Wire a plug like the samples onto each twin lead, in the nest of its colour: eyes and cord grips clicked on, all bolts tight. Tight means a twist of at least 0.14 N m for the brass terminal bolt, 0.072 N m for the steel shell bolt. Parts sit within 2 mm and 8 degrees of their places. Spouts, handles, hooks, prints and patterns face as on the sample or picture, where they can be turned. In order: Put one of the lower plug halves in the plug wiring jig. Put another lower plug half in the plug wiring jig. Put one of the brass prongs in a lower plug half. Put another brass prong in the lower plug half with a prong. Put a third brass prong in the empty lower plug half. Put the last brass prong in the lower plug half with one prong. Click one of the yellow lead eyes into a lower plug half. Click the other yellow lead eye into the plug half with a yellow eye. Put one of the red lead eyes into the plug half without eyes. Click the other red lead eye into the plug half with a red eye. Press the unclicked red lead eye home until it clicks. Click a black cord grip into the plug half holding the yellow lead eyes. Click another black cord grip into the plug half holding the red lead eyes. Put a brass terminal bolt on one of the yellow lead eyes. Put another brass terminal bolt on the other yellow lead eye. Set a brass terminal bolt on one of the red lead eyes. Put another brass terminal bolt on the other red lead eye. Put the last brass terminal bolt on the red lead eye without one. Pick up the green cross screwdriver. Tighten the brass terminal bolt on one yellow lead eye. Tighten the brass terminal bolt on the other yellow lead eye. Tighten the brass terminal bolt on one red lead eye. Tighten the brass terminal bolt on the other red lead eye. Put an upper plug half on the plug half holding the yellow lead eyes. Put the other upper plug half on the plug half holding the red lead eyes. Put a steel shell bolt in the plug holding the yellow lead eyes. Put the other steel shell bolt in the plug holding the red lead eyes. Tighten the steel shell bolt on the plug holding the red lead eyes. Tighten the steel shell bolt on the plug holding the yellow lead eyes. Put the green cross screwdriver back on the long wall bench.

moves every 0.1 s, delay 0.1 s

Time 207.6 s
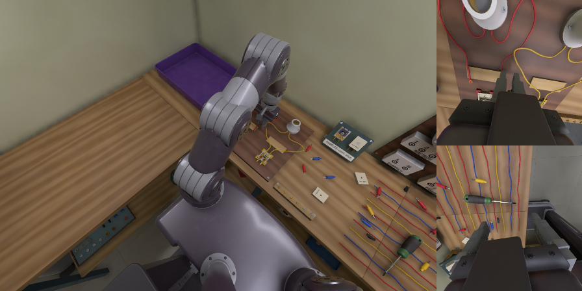C561 R648647228500600500438501421094e594546224 L554676376500600501570500428016e527566340

hold
L497504503500496500500
L494509506500491500500
L492512508500489500500
L492512508500489499500
L495510504500493499500
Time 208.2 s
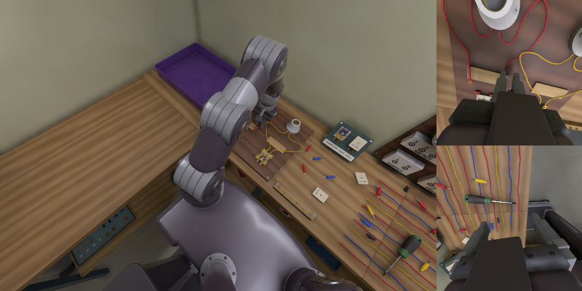C561 R648647228500600500438501421094e594546224 L552680378500600501577500437016e527569343

L498507501
L499504500
hold
L499502500500500500500
hold
